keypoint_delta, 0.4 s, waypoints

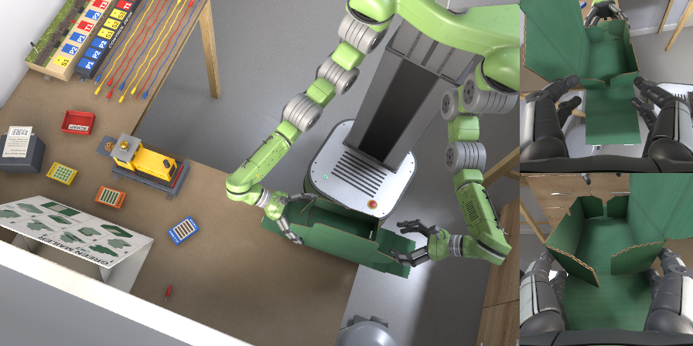R 177 1433 424, 87 37 -33, -35 0 -94, 126, tips 19 -80 143, 18 80 143, -18 73 147, -18 -74 147. L 444 1346 334, -78 59 21, 38 17 91, 78, tips 18 47 147, 18 -47 147, -18 -48 146, -18 47 147. Base. Camera 2281, 2 92 38, 100 -2 0

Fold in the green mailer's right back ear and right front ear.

R491511505508480495504482497t500501501i500498501m500502499r500498499 L561515478499532458478452495t500500500i500500500m500500500r500500500 B500500500
